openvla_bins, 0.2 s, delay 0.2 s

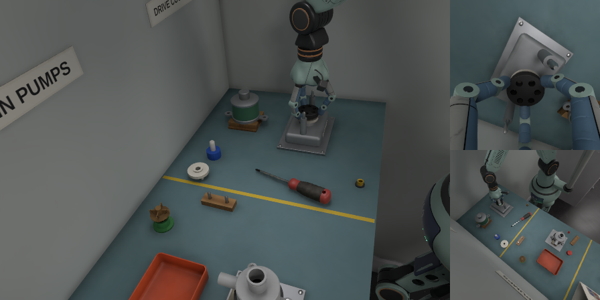R 227 -111 929, 12 79 61, -92 -14 37, 51, tips 0 -33 146, 30 17 146, -29 16 146. Base. Camera 1473, -11 -78 -62

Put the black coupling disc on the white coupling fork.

128 129 129 128 128 128 64 128 119 132 139 134 134 118 134 134 128 128 128
